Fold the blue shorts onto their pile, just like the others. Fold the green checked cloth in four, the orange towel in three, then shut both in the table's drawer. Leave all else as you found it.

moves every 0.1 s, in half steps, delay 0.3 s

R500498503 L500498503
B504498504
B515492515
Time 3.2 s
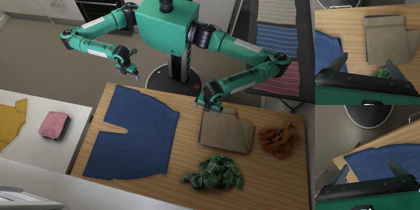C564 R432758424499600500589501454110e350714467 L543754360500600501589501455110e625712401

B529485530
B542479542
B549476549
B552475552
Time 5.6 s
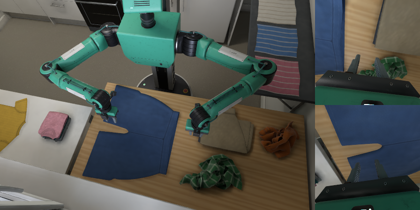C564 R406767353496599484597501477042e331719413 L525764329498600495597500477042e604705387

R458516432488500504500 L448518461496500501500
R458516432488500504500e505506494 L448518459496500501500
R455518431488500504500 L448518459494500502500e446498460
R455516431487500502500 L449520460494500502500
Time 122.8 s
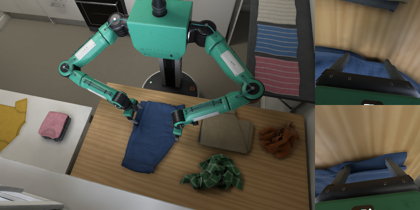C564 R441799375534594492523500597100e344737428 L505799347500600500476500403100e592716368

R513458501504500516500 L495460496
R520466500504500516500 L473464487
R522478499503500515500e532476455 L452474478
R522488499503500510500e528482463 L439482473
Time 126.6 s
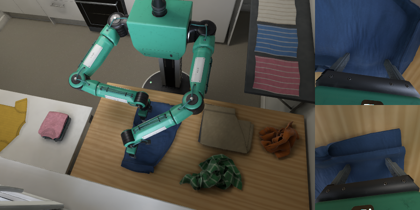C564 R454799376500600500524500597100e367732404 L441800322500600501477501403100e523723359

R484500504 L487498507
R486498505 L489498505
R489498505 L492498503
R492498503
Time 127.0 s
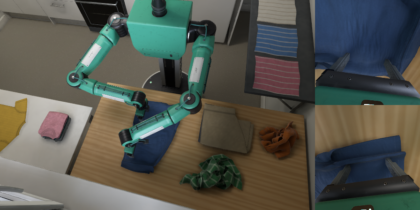C564 R450799377500600500524500597100e363732407 L438800323500600501477501403100e521723360

R497500502 L500498503
hold
hold
hold
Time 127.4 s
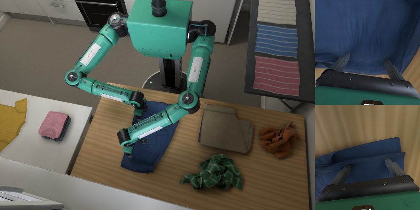C564 R447799377500600500524500597100e361732409 L436800323500600501477501403100e519723360

R501486502500500500490 L501484502500500500490
R500470500500500500490e499480496 L503468500500500500490
R494454492498500501490e496468495 L511454495500500500490
R487448482500500503462 L522450489500500500463
R475454466 L534458478
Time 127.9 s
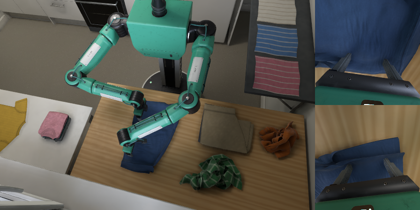C564 R447797377500600500523500597090e361731409 L436798323500600501477501403090e519723360

R465464448500500500500 L539468472
R457476440 L544480468
R456480436 L541484468e521490495
R459484436 L541488468e516490496
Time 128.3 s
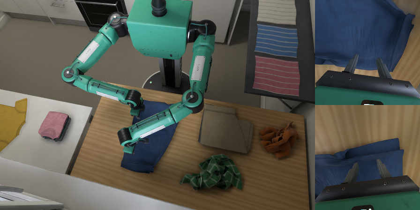C564 R443788372499600500523500597052e359725408 L441790320500600501477501403053e523718359

R461486435 L537488469
R464490432 L533492471
R469492429 L530494473
R475496427 L526496474
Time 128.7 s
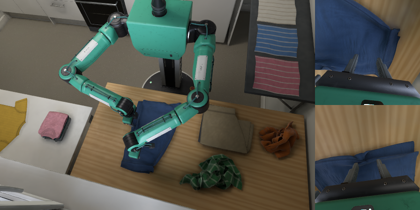C564 R434784358500600500523500597052e357722409 L449787313500600501477501403053e529716357

R481498425e530492473 L524496475
R482500424 L521498478
R484498423 L518498477
R487502423 L516498478
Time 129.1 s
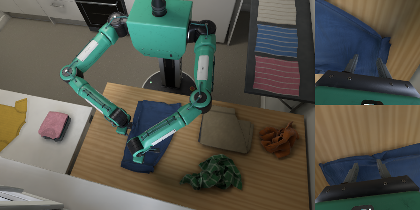C564 R428783343500600500523500597052e360721407 L455786307500600501477501403053e532715357

R490504424498500501500 L515500479
R492506424 L512502482
R495508425 L510502483
R497510431 L506502488
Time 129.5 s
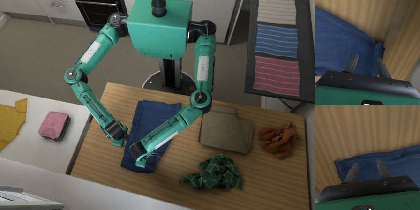C564 R425784327500600501523499597052e367720401 L458786302500600501477501403053e532716357

R500510441 L503502490
R503506456 L501502494
R503504470 L500502497
R502502486 L502500499
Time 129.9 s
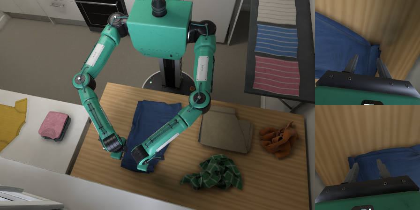C564 R423786311500600501523499597052e380722395 L460787298500600501477501403053e530717357

hold
R501498502
hold
hold
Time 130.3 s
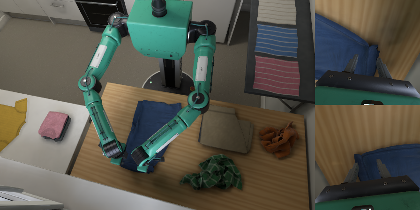C564 R424787305500600500523500597052e387722391 L460788297500600501477501403053e529718358

hold
hold
R501496504
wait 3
R496512498e517504493 L500512500
R494526495e521512495 L500524500
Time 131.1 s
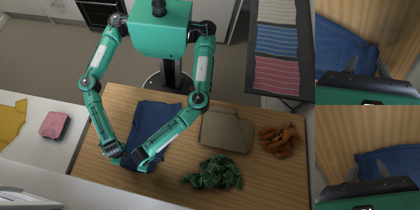C564 R424787306500600500523500597052e387722391 L460788297500600501477501403053e529718358

R495534494e525518494 L499534498
R496536495e525520494 L500534497
R494534499 L500534500
R497530502 L501532502
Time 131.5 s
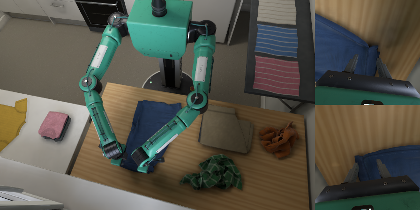C564 R423791304500600500523500597052e389723391 L460791296500600501477501403053e528719358

R500518503 L500520503
hold
hold
hold
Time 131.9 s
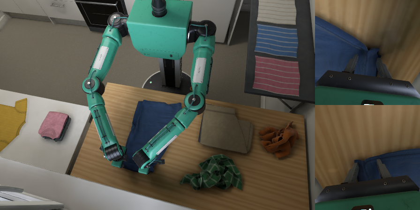C564 R422798304500600500523500597052e391727391 L459799296500600501477501403053e525723359

hold
R501498502
R501500502 L502500503
R502504503 L502504503
R500506503 L502506503
R500506503 L500506503
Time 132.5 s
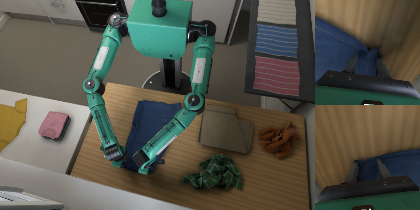C564 R422798304500600500523500597052e391727391 L459799296500600501477501403053e525724359

R500506503 L500506503
R500508503 L502508503
L502508503
R500506503 L501506502500500500497
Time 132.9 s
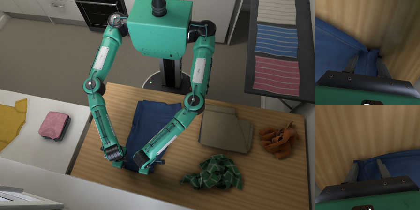C564 R422799304500600500523500597052e392728391 L459800296500600501477501403053e525725359

L501506502500500500509
hold
hold
hold
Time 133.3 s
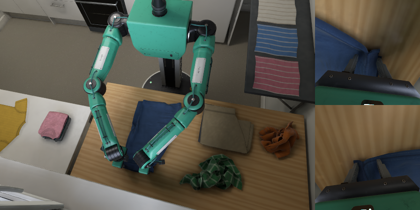C564 R422799304500600500523500597052e392728391 L459801296500600500477500403051e524725359

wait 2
R500506503498500501490 L502506503502500499490
R500506503498500501490 L502506503502500499490
R500506503498500501490 L501506504500500500490
R498506501500500500490 L501506504500500500490
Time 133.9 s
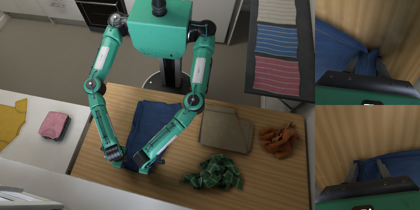C564 R422799304500600500523500597052e392728391 L459801295500600500477500403052e525725359

R498506501500500500490 L502506503502500499490
R498506501498500501490 L502506503502500499490
R498506501498500501490 L502506503500500500490
R498506501498500501490 L502506503500500500490
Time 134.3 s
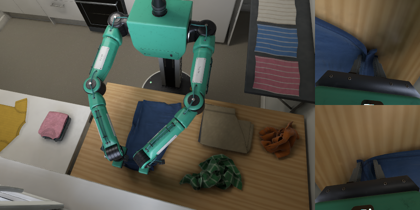C564 R422799304500600500523500597032e392728391 L459801296500600500477500403027e525725359

R500506503500500503490 L502506503502500499491
R500508503501500502493 L502506503502500499492
R498506501500500500493 L502506503502500499495
R498506501500500500495 L504506502500500500495
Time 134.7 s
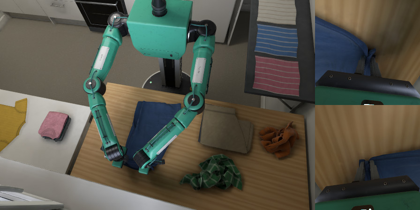C564 R422799304500600500523500597014e392728391 L459801296500600500477500403011e525725359

hold
hold
hold
hold
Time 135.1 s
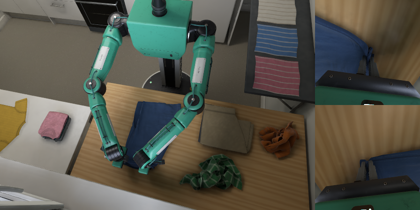C564 R422799304500600500523500597008e392728391 L459801296499600500477500403008e524725359

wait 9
R500508503
hold
hold
R500496503 L504496505500500497500
R500482507 L505482506
R501464512 L504464509
R504448516 L504446512
R507440520 L504436516
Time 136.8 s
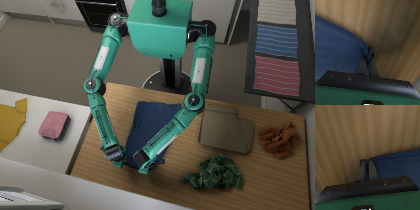C564 R423799304500600500523500597008e392728391 L459800296500600500477500403008e525725359

R505436524 L505436521
R507438527 L508440524
R508440529e476470508 L508440529e523466494
R509442533e477470506 L509442533
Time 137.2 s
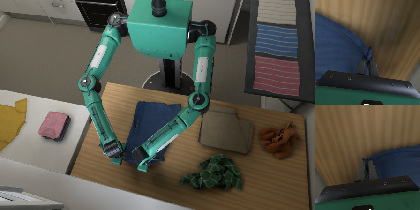C564 R423789307500600500523500597008e387724392 L460789298501600500477500403008e530720358

R508442536e477476509 L510442537
R509446540e475476510 L510446542
R512450543 L512450543
R512454548 L512454548
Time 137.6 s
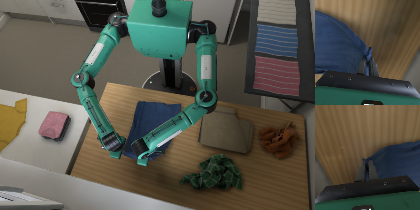C564 R425776313499600500523500597008e380717394 L461777304500600500477500403008e537713356

R515456551 L512456551
R512462555 L514460554
R514466557 L514466557
R515472558 L515472558e526482501
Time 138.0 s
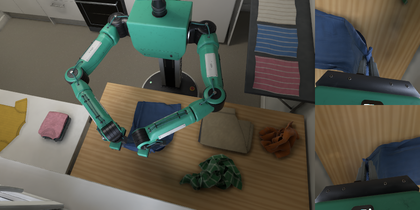C564 R427766322499600500523500597008e373712397 L463767313500600500477500403008e545707356

R516478560 L516478560
R517484564500500500500 L516484563
R515488566 L517490564499500498500
R517490564497500500500e477496516 L516490563497500500500
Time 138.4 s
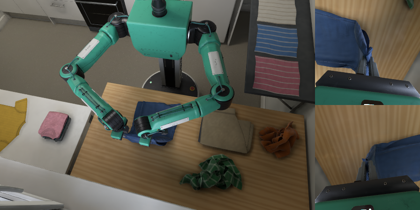C564 R430760333499600500523501597008e367710401 L466761324500600500477500403008e552703356

R516492563496500501500e477496516 L516492563
R517494564496500501500e479498515 L517494564496500501500
R517496564497500500500e485498513 L517496564496500501500
R517498564496500501500 L516498563496502501500
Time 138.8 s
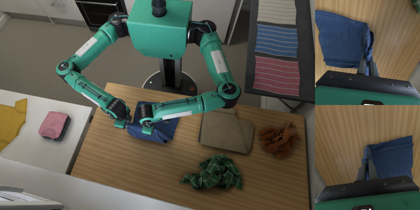C564 R433758346499600498523503597008e361709405 L469759337500600498477498403008e559701357

R516500563496500501500 L516500563496502501500
R516508563496500501500 L516506563494500502500e515496504
R514514561494500502500 L514514561494500502500
R514520561494500502500 L515520558494500502500
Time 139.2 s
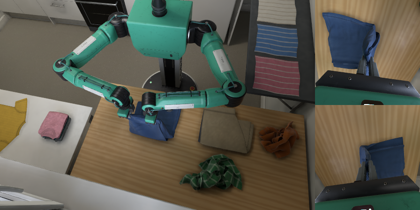C564 R436758359498600494523506597008e357708409 L472758350500600495477495403008e564700358

R515524558494500502500 L516524557494500502500
R514528557494500502500 L515530556494500502500
R514530554494500502500 L514532554494500502500
R513534552496500501500 L513534552496500501500
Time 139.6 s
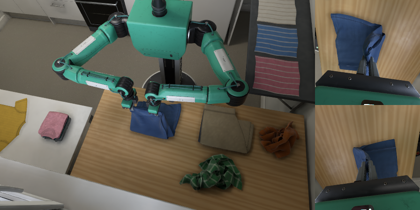C564 R439761372497599490523511597008e354710411 L475761363498600490477490403008e568700359

R512538551496500501500 L512538551496502501500
R512542548 L512542548496502501500
R512544543498500501500e502522499 L512544543496500501500
R510542537498500501500 L511544536497500500500
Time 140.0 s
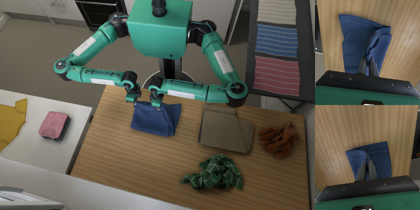C564 R442768383496599485523515596008e354714412 L478769374497599487477487404008e569704359

R508540531497500500500 L508538529497500500500
R505530524 L506530523e492512499
R502520516 L503520515e494506499
R501510509 L501510509e502508499
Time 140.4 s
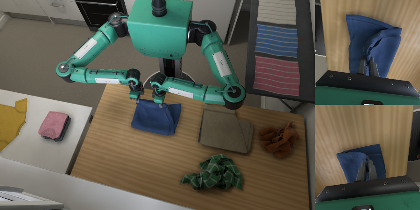C564 R444778391496599484523517596008e354719412 L480778382497599484477484404008e567709359

Le500506500
hold
L501498502
hold
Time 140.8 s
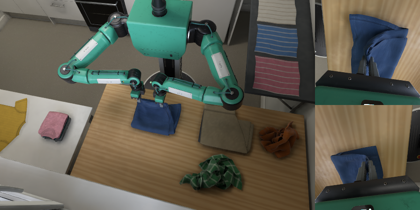C564 R444782393496598483523517596008e355722412 L480782385497599484477484404008e566712358

R501498502498500501500
hold
R501502504 L501504504498500501500
R500508510 L501512509497500502500
R501516514 L501520514
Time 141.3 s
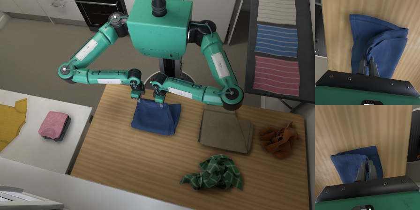C564 R444782393496598483523518596008e355722412 L480782385497599484477484404008e566712358

R501522519 L503526518498502501500
R501526519 L501530519
R500530517502498499500 L501534519500500500500
R501532514506498498500 L502534516503500498500
